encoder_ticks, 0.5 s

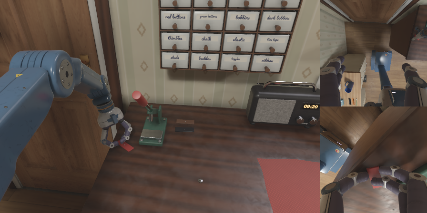R joints 101 -5 49 -17 -61 57, 646 -237 864, -13 -28 -95, 75 -66 9, 11, tips 0 -18 130, 12 18 131, -12 2 127. L joints 159 0 58 0 -100 90, 548 225 1381, 0 0 -100, 0 -100 0, 126, tips 0 75 145, 12 -74 147, -12 -74 147. Torso joints 783. Camera 26 -492 1478, 81 13 -57, 14 -99 -2
3192,1986,2608,1859,1358,2699,11,0,-18,130,12,18,131,-12,2,127,3861,2048,2713,2048,910,3072,126,0,75,145,12,-74,147,-12,-74,147,783

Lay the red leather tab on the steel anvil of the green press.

3235,1984,2651,1861,1359,2699,0,0,-8,125,12,6,126,-12,-1,127,3860,2048,2712,2048,910,3072,126,0,75,145,12,-74,147,-12,-74,147,783
